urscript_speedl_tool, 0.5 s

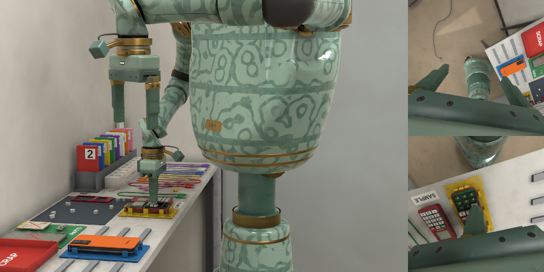R -149 451 1647, -1 100 0, -22 0 -97, 0. L -131 143 1082, 0 100 0, -61 0 79, 110. Base. Camera 503, 0 16 99, 100 0 0

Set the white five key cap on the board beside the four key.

speedl(in_tool([-0.147, 0.021, -0.015, 0.00, 0.00, 1.35]), a=5) # right
rq_move(216) # right
speedl(in_tool([0.000, 0.000, 0.000, 0.00, 0.00, 0.00]), a=5) # left
rq_move(0) # left
set_base([0.000, 0.000, 0.000])
